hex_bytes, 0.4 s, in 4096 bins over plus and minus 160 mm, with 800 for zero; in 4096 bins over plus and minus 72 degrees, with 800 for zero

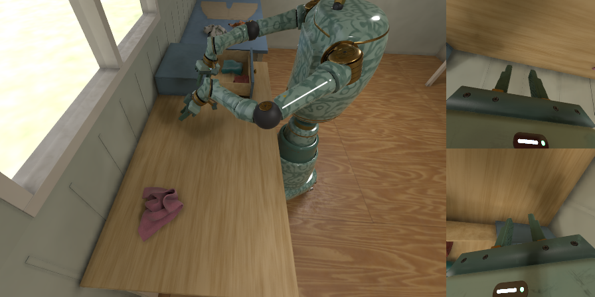R -97 643 957, -34 94 1, -81 -29 -51, 32. L -176 677 753, -65 76 6, -8 1 -100, 36. Base. Camera 813, 1 77 63, 100 -2 0

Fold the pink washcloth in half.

800800800800800800B49800800800800800800AC581ECE37FD
